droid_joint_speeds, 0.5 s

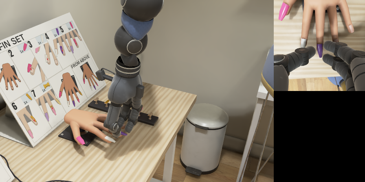R joints 113 10 -116 113 -67 9 -45, 643 57 75, 7 -8 -99, -57 -82 2, 15, tips 0 -19 177, 15 18 178, -15 18 178. Torso joints 615. Base. Camera 671 779 599, -8 -87 -49, -100 7 4

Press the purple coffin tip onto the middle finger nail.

[0.20, -0.35, -0.18, 0.08, -0.10, -0.29, 0.34, 0.91, 0.000, 0.000, 0.000, 0.000, 0.000, 0.000, 0.000, 0.000, 0.000, -0.002, 0.000, 0.000, 0.000]
